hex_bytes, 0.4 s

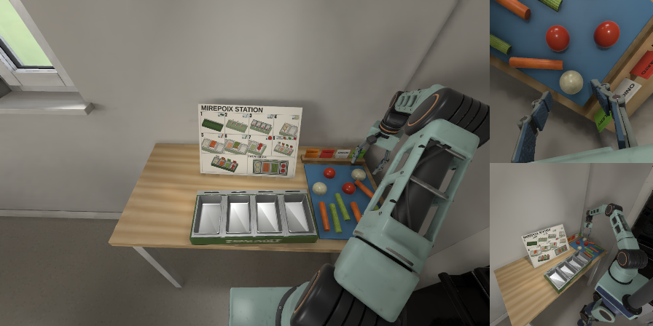R 498 629 569, -1 100 -1, -72 0 69, 76. Base. Camera 1580, 0 74 67, 100 0 0

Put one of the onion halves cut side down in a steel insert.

8178088948018098037A9800800800
